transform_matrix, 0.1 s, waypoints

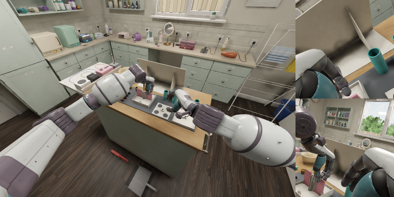R 570 -124 202, 43 37 -83, 90 -7 43, 50, tips 22 23 153, 30 93 155, 6 94 154. L 785 -9 113, 3 -1 -100, -90 44 -3, 11, tips 21 -43 153, 30 -74 154, 6 -73 154. Base. Head 0 43. Camera 133 0 648, 73 0 -68, 0 -100 0
right matrix: -0.102 0.899 0.426 0.570 0.927 -0.069 0.368 -0.124 0.360 0.432 -0.827 0.202; gripper: 0.050; thumb: 0.022 0.023 0.153; index: 0.030 0.093 0.155; middle: 0.006 0.094 0.154
left matrix: -0.436 -0.899 0.032 0.785 -0.900 0.436 -0.009 -0.009 -0.006 -0.032 -0.999 0.113; gripper: 0.011; thumb: 0.021 -0.043 0.153; index: 0.030 -0.074 0.154; middle: 0.006 -0.073 0.154
base: 0.000 0.000 0.000
head: 0.003 0.750

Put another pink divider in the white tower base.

right matrix: -0.110 0.900 0.423 0.570 0.926 -0.061 0.372 -0.124 0.360 0.432 -0.826 0.203; gripper: 0.051; thumb: 0.022 0.022 0.153; index: 0.030 0.093 0.154; middle: 0.006 0.093 0.154
left matrix: -0.424 -0.905 0.027 0.784 -0.905 0.424 -0.016 -0.009 0.003 -0.031 -1.000 0.122; thumb: 0.022 -0.043 0.153
